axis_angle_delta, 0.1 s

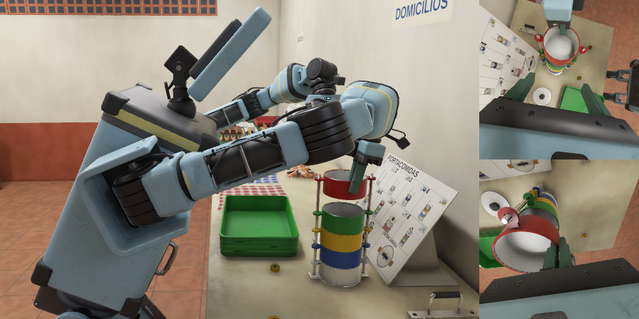R 528 -67 279, -21 -2 -98, 5 -100 1, 4. L 518 112 372, 1 -53 -85, -100 -1 0, 90. Base. Camera 189 -928 580, 7 97 -25, 100 -7 0

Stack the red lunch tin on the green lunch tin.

right position: 0.0 0.0 -0.4; rotation: 0.94 -0.24 -0.23 0.1; gripper: 0.0
left position: 0.0 0.0 0.0
base: 0.0 0.0 0.0
